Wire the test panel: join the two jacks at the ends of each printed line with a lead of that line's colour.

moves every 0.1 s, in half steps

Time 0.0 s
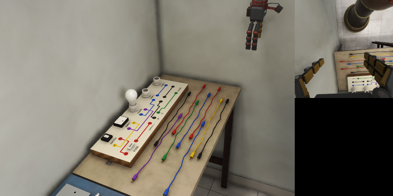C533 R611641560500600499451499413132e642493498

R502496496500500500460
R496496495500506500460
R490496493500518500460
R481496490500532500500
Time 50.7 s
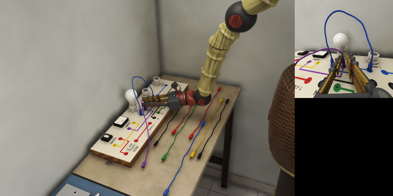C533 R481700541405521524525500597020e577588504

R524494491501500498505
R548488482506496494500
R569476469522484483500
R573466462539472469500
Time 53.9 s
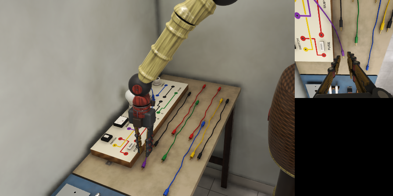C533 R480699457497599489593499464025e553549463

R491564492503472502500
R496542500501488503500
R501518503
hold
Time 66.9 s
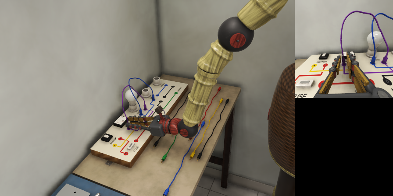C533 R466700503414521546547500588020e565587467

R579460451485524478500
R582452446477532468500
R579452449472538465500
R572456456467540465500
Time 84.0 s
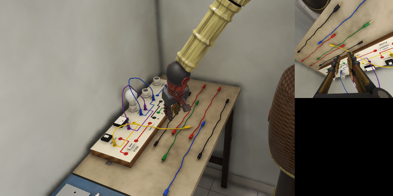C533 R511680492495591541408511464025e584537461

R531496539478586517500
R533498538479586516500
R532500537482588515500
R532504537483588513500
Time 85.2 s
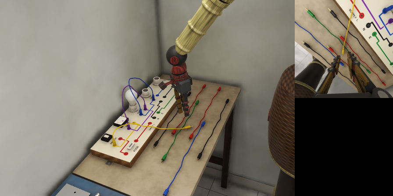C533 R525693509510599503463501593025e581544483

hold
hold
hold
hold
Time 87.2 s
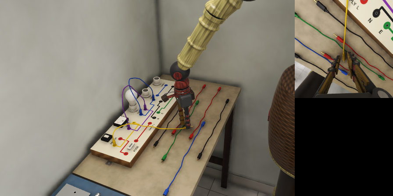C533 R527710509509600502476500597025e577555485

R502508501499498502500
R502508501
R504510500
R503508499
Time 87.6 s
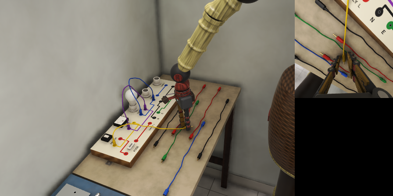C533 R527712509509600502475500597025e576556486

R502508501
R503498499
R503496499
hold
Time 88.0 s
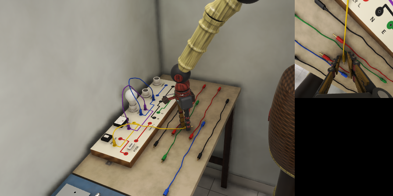C533 R527713509508600502475500597025e576557486

hold
hold
hold
R502498501500500500475
hold
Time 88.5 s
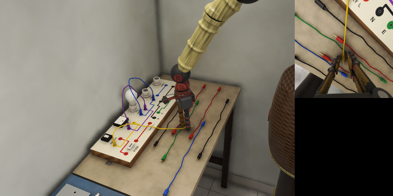C533 R527712509508600502475500597025e576557486

hold
hold
hold
hold
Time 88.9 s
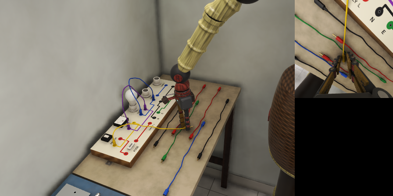C533 R527713510509600502475500597016e576557486

hold
hold
R503496499
hold
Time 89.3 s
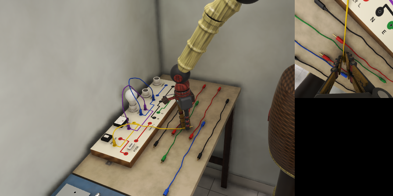C533 R527713509509600502475500597012e576557486

hold
hold
hold
R502474501
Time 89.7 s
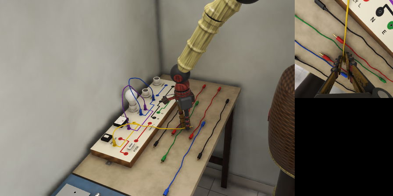C533 R527713509509600502475500597012e576557486

R499448502500500504500
R486422504494496522500
R476414505488492537500
R466426510484492546500
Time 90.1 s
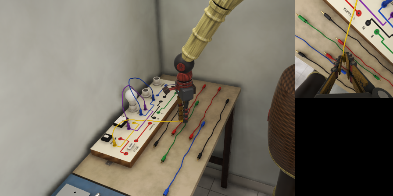C533 R524700509495600499473500596012e584546485

R462446513485492549500e558484515
R465468512486494548500
R468476511486496543500e545520510
R474480508487500541500e527518518
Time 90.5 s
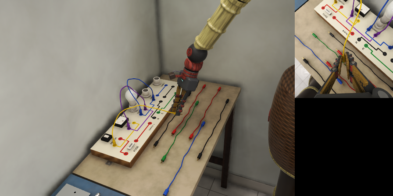C533 R516692511465593488468501595012e596545487

R476484509488502540500e511512525
R478490506487506541500
R478492506487510541500
R482498503488514544500
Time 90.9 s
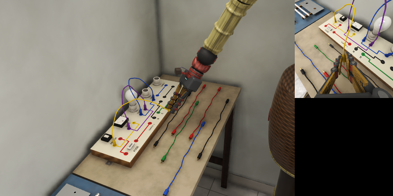C533 R511690512441578482472501596012e598547491

R480502502490520550500
R478508501490524552500
R473512503493530556500e463576532
R462514506496532555500
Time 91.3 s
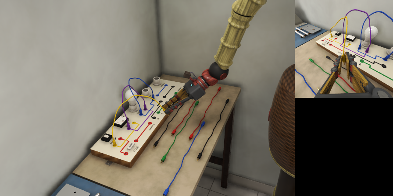C533 R505691513415552488487501599012e594557497

R446518505498532555500
R424512507501528549500
R406512506501522538500
R394510507501514526500
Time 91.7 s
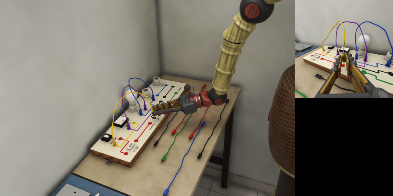C533 R491694514403522505505500600012e585579494

R395508508502508517500e414560501
R409508509502506513500
R436512507500504507500
R461510503
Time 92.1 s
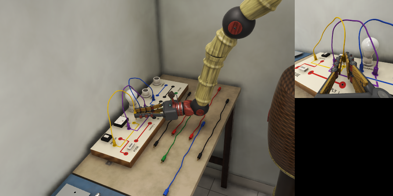C533 R471697516401512510510500600012e573590493

R486504501
hold
hold
hold
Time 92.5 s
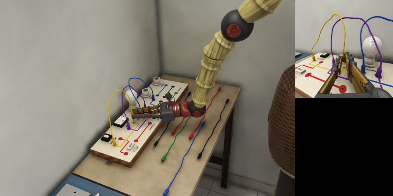C533 R469698516401512510510500599012e571591493

hold
R503504499
R505508499502500501500
R505512499
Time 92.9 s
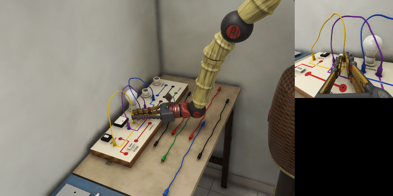C533 R469699516401512510510500600012e571593493

R504510500
R504508500
R502504501
hold
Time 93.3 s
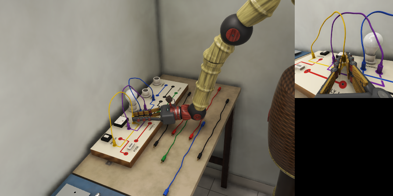C533 R470702516401512510510500600012e571595493

R500500500
R502500501
R504498500
R504504500
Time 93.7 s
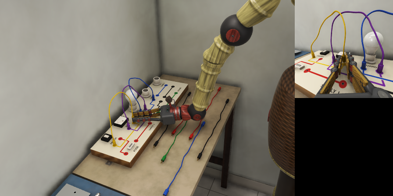C533 R469702515401512510510500600012e571596493

R504508500
R503508499
hold
hold
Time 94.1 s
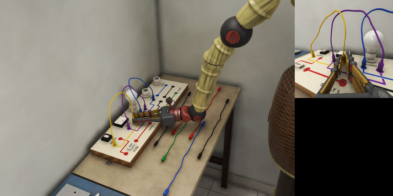C533 R469703515401511510510500599012e571597493

hold
R502498501
R502498501500500500510
R502498501500500500507
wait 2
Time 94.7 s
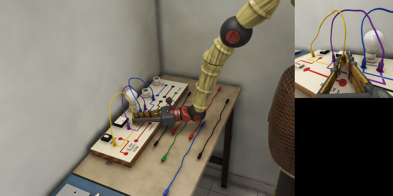C533 R469704516401512510510500599015e571597493

hold
hold
R503494499
R499486502499500495500
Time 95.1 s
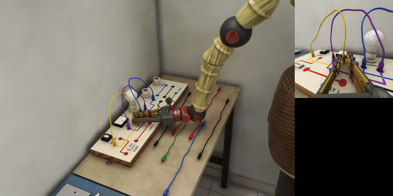C533 R469703515401512510510500599019e571597493

R496476502499500490500
R491468504497500489500
R495472501497500489500
R496480502
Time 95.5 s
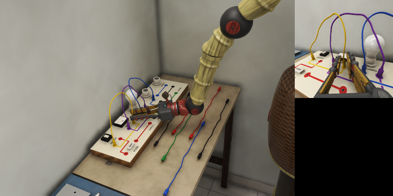C533 R468699516402520510510500599019e570588493

R499490502500500496500
hold
R502494501500500500488
hold
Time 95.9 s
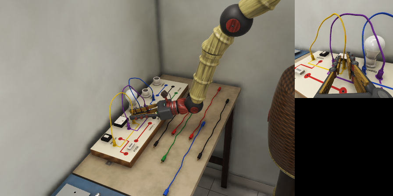C533 R467699516403521510510500599019e570586493

hold
hold
R502496501
hold
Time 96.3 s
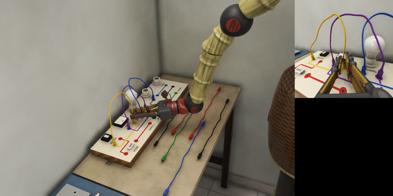C533 R467698516403521510510500599010e570586493

hold
hold
hold
R504504500
R505514499
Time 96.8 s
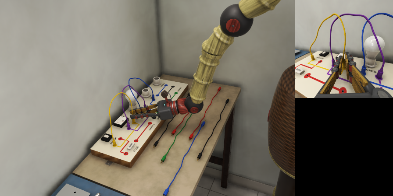C533 R467698516403520510510500599009e570587493

R508526498
R511536497
R512542495
R514548496
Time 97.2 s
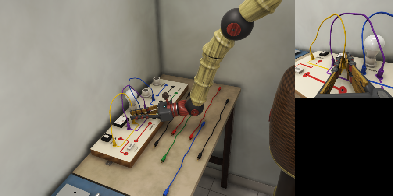C533 R468700516402518510510500599009e570591493

R514542496
hold
hold
R508520498
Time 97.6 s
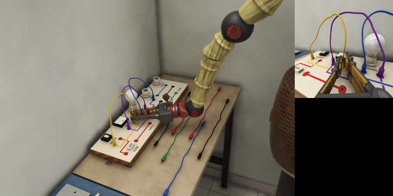C533 R467701516402516510510500600009e570593494

R503502499497500489511
R503498499e504480498
Re504490498
hold
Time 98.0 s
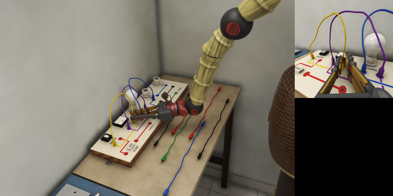C533 R467700516402520509510500600012e570589493

hold
hold
hold
hold
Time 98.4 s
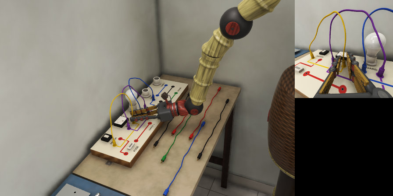C533 R467701516403521509510500600020e571589493

R502496501
hold
hold
hold
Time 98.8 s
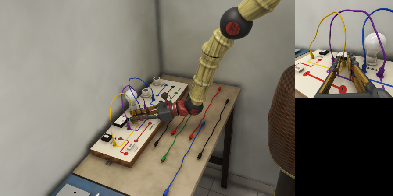C533 R467701516403521509510500600020e570589493

R527492497500500500505
R553484496500498496500
R579472495499488486500
R593460496498478476500
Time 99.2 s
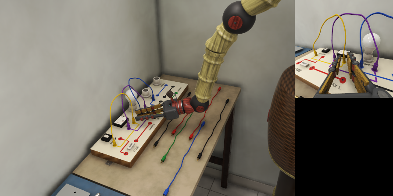C533 R476699515403525507507500600025e574582495

R603456498501468463500
R604452496503460455500
R600452496506458450500
R595456495510456448500
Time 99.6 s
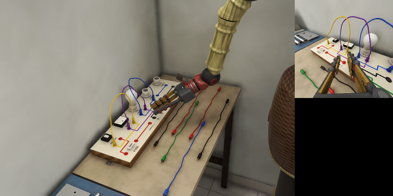C533 R496690514415551485483500599025e585556502

R590464497514456448500
R586470499517456447500
R586480499521458448500
R582484502525458450500
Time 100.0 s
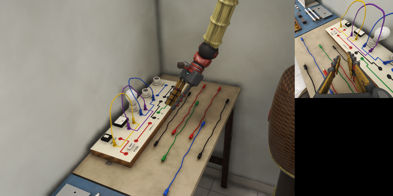C533 R514684514445579472455500589025e587535504

R582494499529458454500
R579500500531458455500
R575508495533460459500
R564512498532464465500
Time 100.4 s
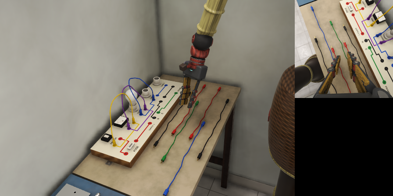C533 R530684514478595480432499573025e581523502

R558518497529468470500
R548522498526476476500
R540528498522480483500
R536530498520482486500
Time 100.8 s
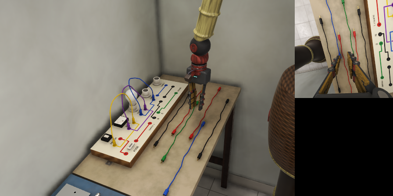C533 R540689513496600495419500559025e573521499

R535530495519482488500
R528542496518484489500
R523566497514488492500
R516574500510492494500
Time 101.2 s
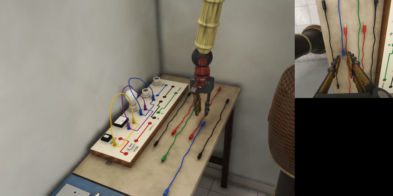C533 R545699513504600507413500550025e568528496

R509560501
R503536502
hold
hold
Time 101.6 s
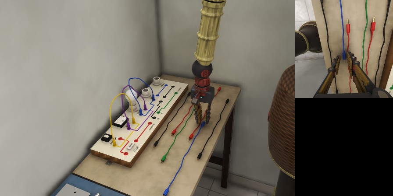C533 R546708513505599509413500549025e567537496

hold
hold
R503498499
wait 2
R504500498
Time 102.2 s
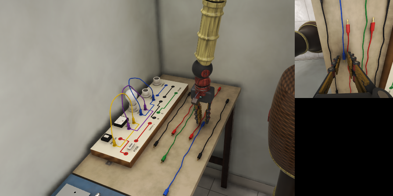C533 R546708513505599509413500549025e567537495

hold
hold
hold
R503496502
R503498502
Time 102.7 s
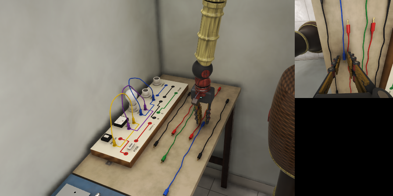C533 R546708513505599509413500549025e567537495

R503502502
R503506502
R504508505
R502510504
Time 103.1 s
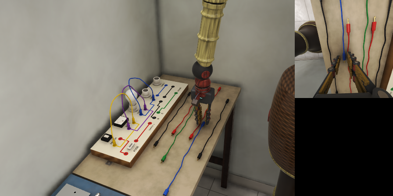C533 R546709513505599509413500549025e566539496

R502510504
R502508501
R504508500
R504510500
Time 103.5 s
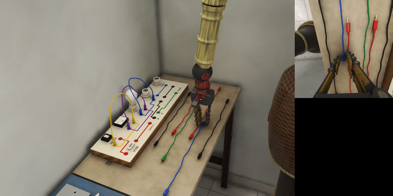C533 R546712513505599509413500549025e566541496

R502510501
R504498500
R505496499
hold
